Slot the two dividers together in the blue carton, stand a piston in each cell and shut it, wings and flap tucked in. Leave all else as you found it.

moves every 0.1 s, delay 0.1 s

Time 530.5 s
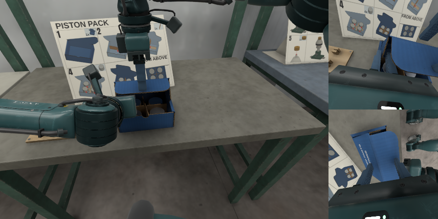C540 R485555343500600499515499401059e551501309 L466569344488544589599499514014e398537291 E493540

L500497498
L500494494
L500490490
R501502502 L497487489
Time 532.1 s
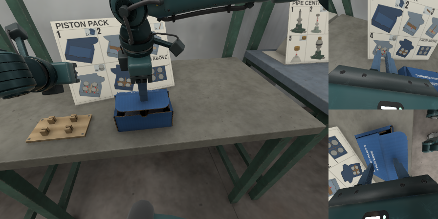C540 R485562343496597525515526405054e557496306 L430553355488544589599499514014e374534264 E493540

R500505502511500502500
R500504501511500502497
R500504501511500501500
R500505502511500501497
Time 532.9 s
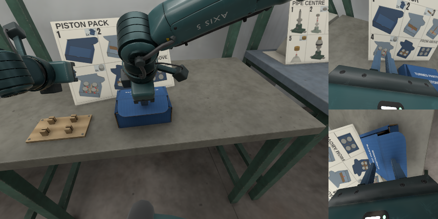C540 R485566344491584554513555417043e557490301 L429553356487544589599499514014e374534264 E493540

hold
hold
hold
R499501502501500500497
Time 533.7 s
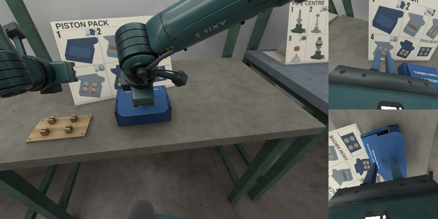C540 R485567345491581558512559420035e556490301 L429553356487544589599499514014e374534264 E493540

R497505508502500500500
R497504506
R498503505e496500499
hold
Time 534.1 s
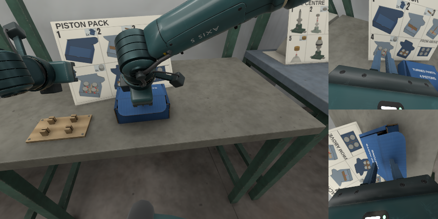C540 R483568347491580559513560421035e554491302 L429553356487544589599499514014e374534264 E493540

hold
hold
R499500503502500500500
R498500505503500501500
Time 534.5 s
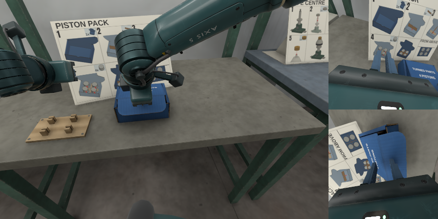C540 R483569348491580560513560421035e554490302 L429552356487544589599499514014e374534264 E493540

R498499507504500501500
R498498508504500501500
R498495507504500501500
R498493506
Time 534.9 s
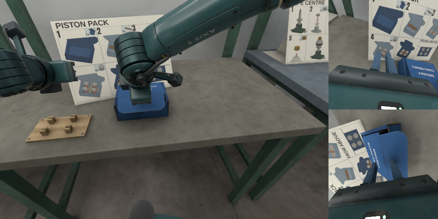C540 R482568351490576564512565425035e553490302 L429552356487544589599499514014e374534264 E493540

R499491504501500501500
R499490503
R500490503
R500490503
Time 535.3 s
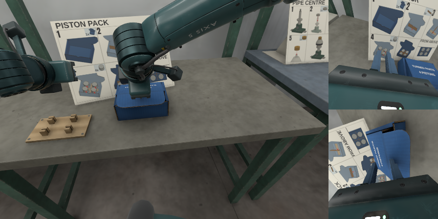C540 R482564352489575565511566426035e553490301 L429552356487544589599499514014e374534264 E493540

R499490503
R499490503
R500489502
R500488500
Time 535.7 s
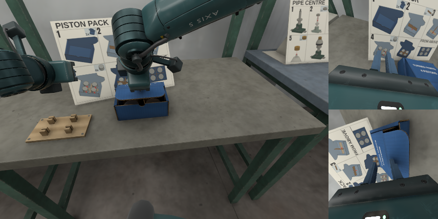C540 R482559354489575565511566426035e554489301 L429552356487544589599499514014e374534264 E493540

R500488498499500500500
R500489497497500499500
R501492497494500499500
R501496498490500499523
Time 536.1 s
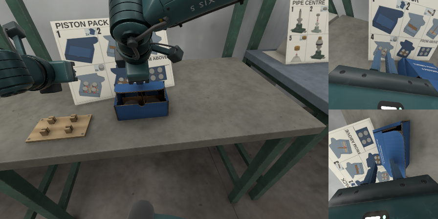C540 R482554353490577563512563424035e556488299 L429552356487544589599499514014e374534264 E493540

R500500499485500498500
R500501499483500497500
R500502499482500497500
R500502498482500497500e490511509
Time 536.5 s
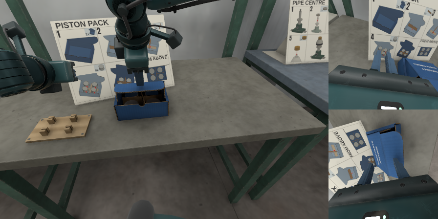C540 R482554352493590544513545411058e556491303 L429552356487544589599499514014e374534264 E493540

R499501498482500497500
R499500498483500497500
R500501498483499498500
R501500499485500498500
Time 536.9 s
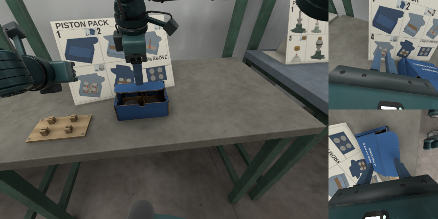C540 R482554352497598518515518403058e551497307 L429552356487544589599499514014e374534264 E493540

R500500499489500498500
R500500499493500499500
R500500500496500500500
hold
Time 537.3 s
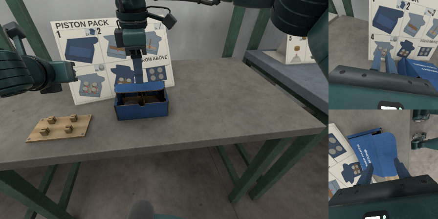C540 R482554351499600502515503401058e546502309 L429553356487544589599499514014e374534264 E493540

hold
hold
R500502501
R499504502501501499500
R499507503
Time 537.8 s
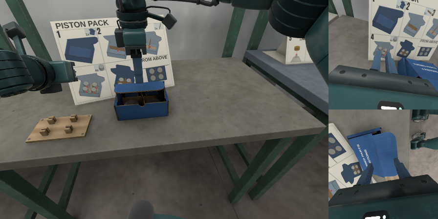C540 R482555351499600502515502401058e546503310 L429552356487544589599499514014e374534264 E493540

R499509503501501500500
R499511503502500500500
R499511503503500500500
R499510504507500501500
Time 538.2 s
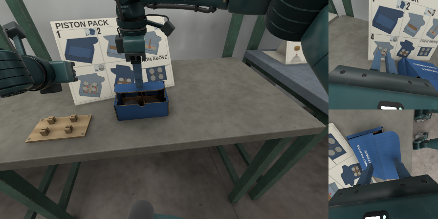C540 R482559353499600505515505401058e545504310 L429552356487544589599499514014e374534264 E493540

R499508504510500501500
R500506505512500501500
R500505505512500502500
R500503505512500502500
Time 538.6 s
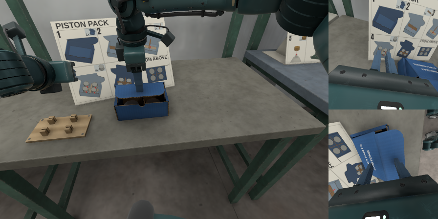C540 R481562354498598519514520403058e548502310 L429552356488544589599499514014e374534264 E493540

R500502505511500502497
R500503505511500501500
R500503504511500501497e502489493
R500503503511500502497
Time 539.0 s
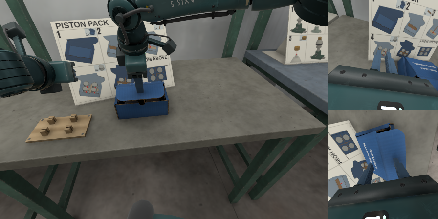C540 R481563356495593535514536408054e551499308 L429552356487544589599499514014e374534264 E493540

R500503502511500502497
R500505502511500501497
R500505502511500501497
R500505502510500501497
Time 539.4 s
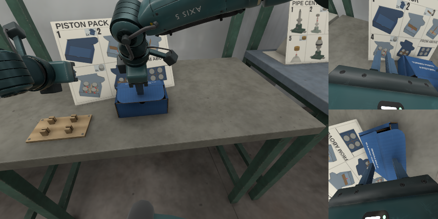C540 R481564356493586550513551415049e552494305 L429553356487544589599499514014e374534264 E493540

R499504501509500502497
R499503501507500501497
R499502502505500500497
R500502502503500500497
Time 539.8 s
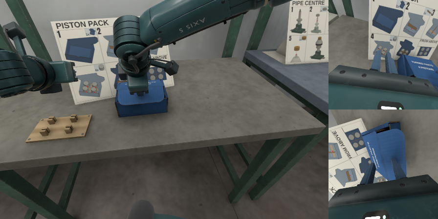C540 R481566356491580560512560421044e551492303 L429553356487544589599499514014e374534264 E493540

R500501502501501500497
R500501502500501500497
hold
hold
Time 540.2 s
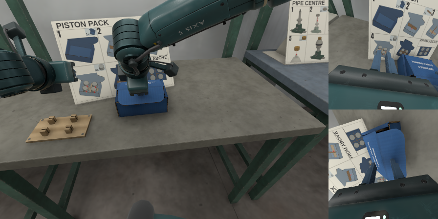C540 R481566356492579561511561422039e551491303 L429553356487544589599499514014e374534264 E493540

R500501503502500500500
R500502505503499501500
R499503507504499501500
R499504509506500501500
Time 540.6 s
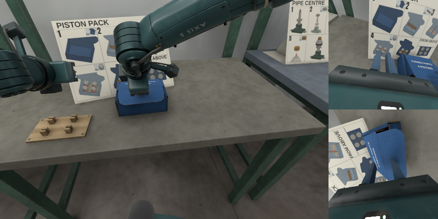C540 R481566357490577563511564424039e551491303 L429553356487544589599499514014e374534264 E493540

R499505510507500501500
R499505509506499501500
R499504507504499501500
R499502505503500501500
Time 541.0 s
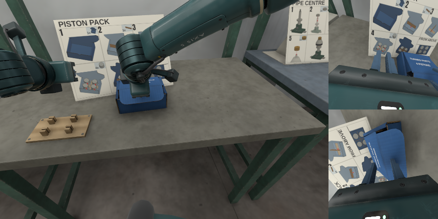C540 R481568361489571569511570430039e549492303 L429553356487544589599499514014e374534264 E493540

R499501503502500500500
hold
hold
R500501501499500500497
R499501501497499499500
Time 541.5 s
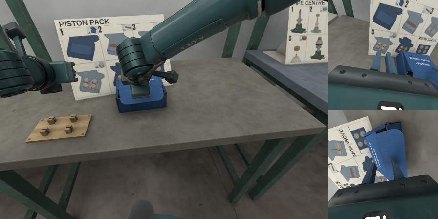C540 R480568361488570571511572431039e549492303 L429553356487544589599499514014e374534264 E493540

R499501500494499499500e501501501
R499501500491499498497
R500500500490499498500
R500501500489499498500
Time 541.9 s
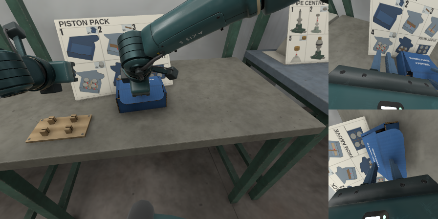C540 R480568361489576564514565425033e550493304 L429553356487544589599499514014e374534264 E493540

R500501500490499498500
R500500500491499498500
R500500499493499498500
R500500499495499499497
